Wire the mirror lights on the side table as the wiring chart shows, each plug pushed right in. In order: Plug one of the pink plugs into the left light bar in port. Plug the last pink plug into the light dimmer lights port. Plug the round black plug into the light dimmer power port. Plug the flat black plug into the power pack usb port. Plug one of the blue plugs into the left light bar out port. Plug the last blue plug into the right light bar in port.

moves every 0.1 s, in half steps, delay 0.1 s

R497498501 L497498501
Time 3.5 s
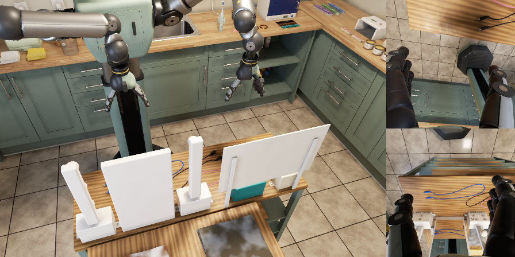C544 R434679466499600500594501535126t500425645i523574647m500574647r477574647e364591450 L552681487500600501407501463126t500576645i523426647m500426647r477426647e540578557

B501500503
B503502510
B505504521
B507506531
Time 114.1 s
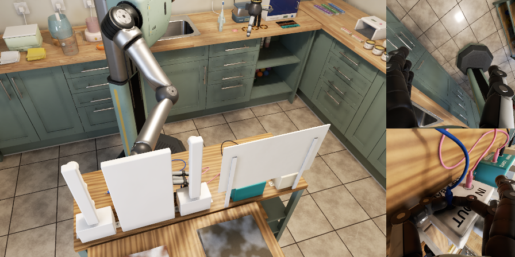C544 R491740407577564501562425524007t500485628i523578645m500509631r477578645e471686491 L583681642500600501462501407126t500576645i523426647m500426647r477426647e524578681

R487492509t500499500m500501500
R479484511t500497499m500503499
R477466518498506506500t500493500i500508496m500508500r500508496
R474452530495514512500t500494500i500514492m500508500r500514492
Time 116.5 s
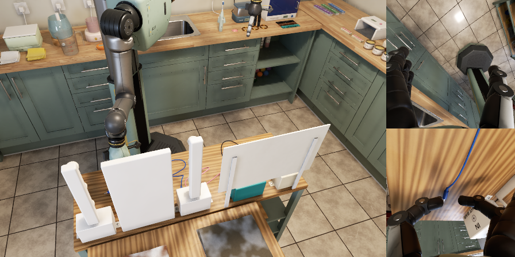C544 R426733419494596474566484427022t500479629i523602629m500519631r477602629e418714517 L583680642500600501462501407126t500576645i523426647m500426647r477426647e524578681

R463520481511530511500
R471520480511530511500
R479516481509526511500
R485514485507518509500
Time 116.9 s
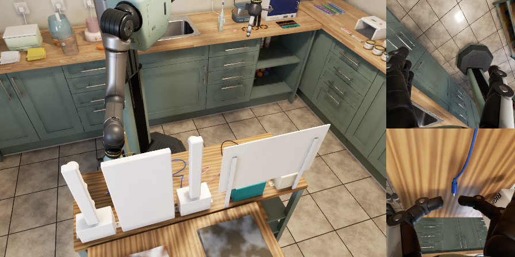C544 R418738415480597485548496412022t500479629i523602629m500519631r477602629e408711508 L583680642500600501462501407126t500576645i523426647m500426647r477426647e524578681

R491508491506510502500
hold
R500496502500500500500
hold
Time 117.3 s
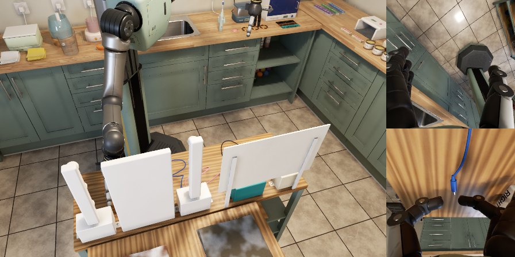C544 R416740414477597490542501409022t500479629i523602629m500519631r477602629e406709503 L583680642500600501462501407126t500576645i523426647m500426647r477426647e524578681

hold
hold
R498500500
R498508496
R501522490498496498500
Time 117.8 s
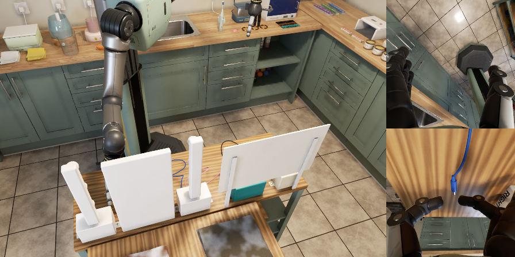C544 R417739414476597490542501409022t500479629i523602629m500519631r477602629e406709503 L583680642500600501462501407126t500576645i523426647m500426647r477426647e524578681

R501532490
R498532496
R498528502
R498522502
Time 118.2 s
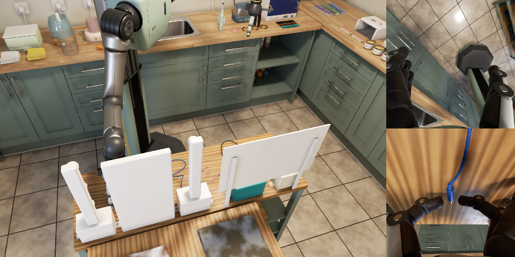C544 R417746412477597489544500410022t500479629i523602629m500519631r477602629e406709503 L583680642500600501462501407126t500576645i523426647m500426647r477426647e524578681

R498516502
R498510502
R498506502i500500499
hold
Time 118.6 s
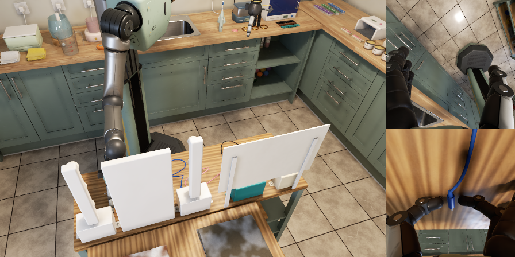C544 R417750412478597488544499410022t500480629i523603629m500519631r477602629e406709504 L583680642500600501462501407126t500576645i523426647m500426647r477426647e524578681

Ri500499500
Ri500501500
Rt500499501i500502499
Rt500503500i500499502m500497500
R500504500t500504500m500495500
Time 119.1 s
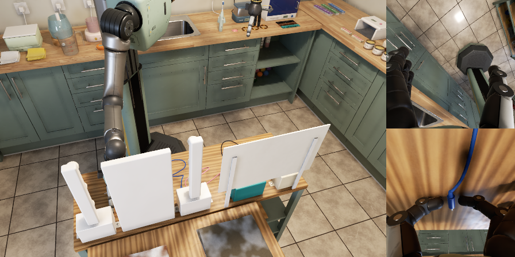C544 R417750412478597488544499410022t500480628i523604627m500519630r477602629e406710505 L583681642500600501462501407126t500576645i523426647m500426647r477426647e525578681

R502504502
R500504502t500503501m500496501
Rt500503501m500496501
Rm500495501
